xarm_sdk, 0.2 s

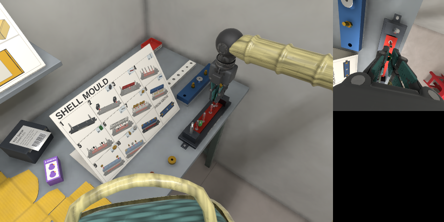R 731 -67 110, -1 1 -100, -44 -90 0, 10. Camera 83 -3 778, 62 13 -78, 20 -98 0
arm.set_servo_cartesian([731.3, -66.7, 110.3, -179.9, 0.6, -26.1])
arm.set_gripper_position(79)

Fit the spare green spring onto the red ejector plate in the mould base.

arm.set_servo_cartesian([730.5, -67.3, 100.5, -179.9, 0.6, -26.1])
arm.set_gripper_position(71)
